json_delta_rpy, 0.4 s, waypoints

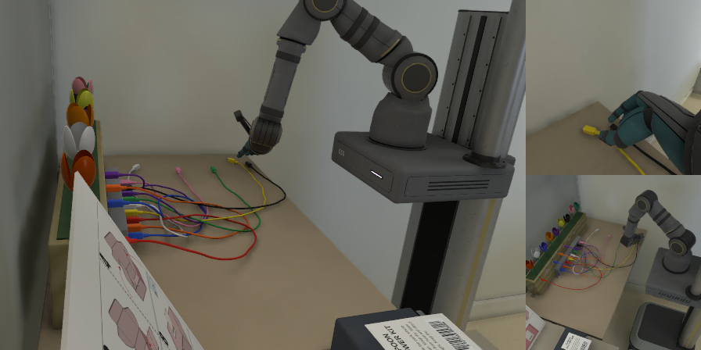R 351 -263 40, 39 -65 -65, -86 -51 0, 10, tips 13 24 104, 13 55 105, 6 37 62. Base. Camera 740 908 413, -34 -88 -33, -94 33 10

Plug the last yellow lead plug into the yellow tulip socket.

{"arm": {"position": {"x": 15.1, "y": -32.0, "z": -24.6}, "rotation": {"roll": -0.5, "pitch": 0.3, "yaw": -0.4}, "grip": 0.11, "thumb": {"thumb_x": 0.2, "thumb_y": 0.1, "thumb_z": 0.0}, "index": {"index_x": -0.2, "index_y": 0.1, "index_z": 0.2}, "middle": {"middle_x": 0.0, "middle_y": 0.0, "middle_z": 0.2}}}
